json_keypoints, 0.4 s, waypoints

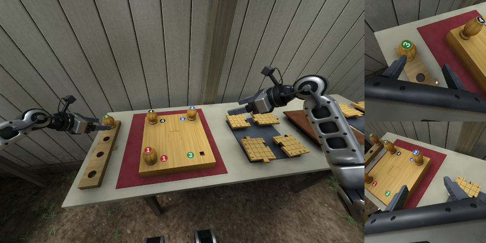R 493 -269 976, 55 50 -67, 67 -74 0, 85. L 564 319 874, 58 -44 -69, -61 -79 0, 85. Base. Camera 122 -9 1267, 73 -8 -68, -11 -99 0
{"right": {"points": [426.9, -329.2, 1056.0, 458.2, -230.1, 976.2, 528.3, -308.3, 975.7]}, "left": {"points": [494.5, 372.2, 956.4, 531.9, 277.4, 874.2, 595.7, 360.7, 874.1]}, "base": [0.0, 0.0, 0.000]}

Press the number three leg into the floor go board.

{"right": {"points": [426.8, -329.2, 1056.5, 458.1, -230.0, 976.7, 528.2, -308.2, 976.2]}, "left": {"points": [552.3, 383.7, 913.9, 599.0, 292.6, 832.2, 655.0, 381.3, 832.5]}, "base": [-0.1, 0.0, 0.000]}
